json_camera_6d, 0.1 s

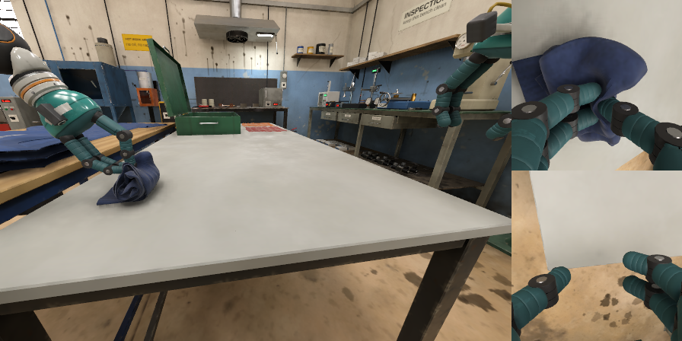R 339 -75 285, -1 86 50, -18 -50 85, 44, tips 0 -31 146, 12 30 146, -12 30 147. L -257 -13 360, 57 74 36, 80 -59 -7, 0, tips 0 9 145, 12 -4 147, -12 -5 146. Base. Head 0 20. Camera 173, 0 -94 -34
{"right": {"position": [0.339, -0.075, 0.285], "rotation": [-0.984, 0.085, -0.156, -0.177, -0.497, 0.849], "gripper": 0.044, "thumb": [0.000, -0.031, 0.146], "index": [0.012, 0.030, 0.146], "middle": [-0.012, 0.030, 0.147]}, "left": {"position": [-0.257, -0.013, 0.360], "rotation": [-0.165, -0.330, 0.929, 0.804, -0.591, -0.068], "gripper": 0.000, "thumb": [0.000, 0.009, 0.145], "index": [0.012, -0.004, 0.147], "middle": [-0.012, -0.005, 0.146]}, "base": [0.000, 0.000, 0.000], "head": [0.000, 0.348]}

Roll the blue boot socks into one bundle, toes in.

{"right": {"position": [0.339, -0.075, 0.285], "rotation": [-0.984, 0.085, -0.156, -0.177, -0.497, 0.849], "gripper": 0.044, "thumb": [0.000, -0.031, 0.146], "index": [0.012, 0.030, 0.146], "middle": [-0.012, 0.030, 0.147]}, "left": {"position": [-0.275, 0.001, 0.363], "rotation": [-0.199, -0.331, 0.922, 0.751, -0.657, -0.074], "gripper": 0.000, "thumb": [0.000, -0.019, 0.127], "index": [0.012, 0.020, 0.133], "middle": [-0.012, 0.016, 0.134]}, "base": [0.000, 0.000, 0.000], "head": [0.002, 0.349]}
